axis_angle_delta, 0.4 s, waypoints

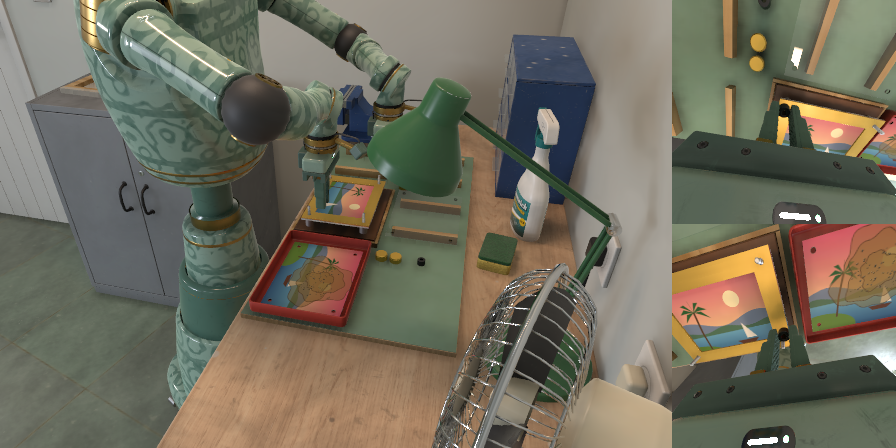R 313 -90 982, -1 0 -100, 0 -100 0, 15. L 415 100 981, 1 -1 -100, 1 -100 1, 15. Base. Camera 584 -968 1534, -22 80 -56, 97 26 -1

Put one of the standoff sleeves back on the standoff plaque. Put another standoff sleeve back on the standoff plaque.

right position: -3.4 1.0 -0.4; rotation: -0.01 0.99 0.12 0.4; gripper: 0.9
left position: -1.5 -0.9 -0.4; rotation: -0.30 0.87 -0.40 0.2; gripper: 0.9
base: 0.0 0.0 0.0
